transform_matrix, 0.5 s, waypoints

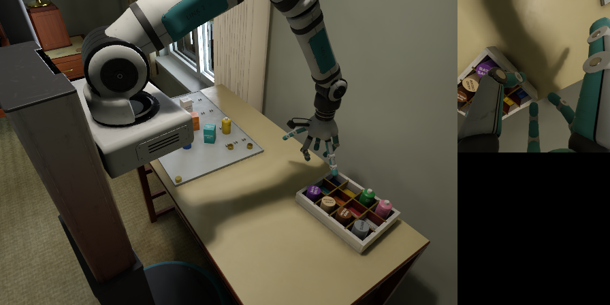R 608 -152 125, 0 0 -100, 100 -6 0, 54, tips 0 -35 147, 112 -37 129, 21 29 146, -20 28 146, -112 -37 130. Base. Camera -123 -594 799, 48 60 -64, 78 -62 0
matrix: 0.061 0.998 -0.003 0.608 0.998 -0.061 -0.004 -0.152 -0.004 -0.003 -1.000 0.125; gripper: 0.054; thumb: 0.000 -0.035 0.147; index: 0.112 -0.037 0.129; middle: 0.021 0.029 0.146; ring: -0.020 0.028 0.146; little: -0.112 -0.037 0.130
base: 0.000 0.000 0.000

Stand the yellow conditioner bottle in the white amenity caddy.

matrix: 0.105 0.994 -0.003 0.580 0.994 -0.105 0.002 0.029 0.002 -0.004 -1.000 0.126; index: 0.113 -0.037 0.129; middle: 0.020 0.028 0.147; ring: -0.021 0.028 0.146; little: -0.113 -0.036 0.128
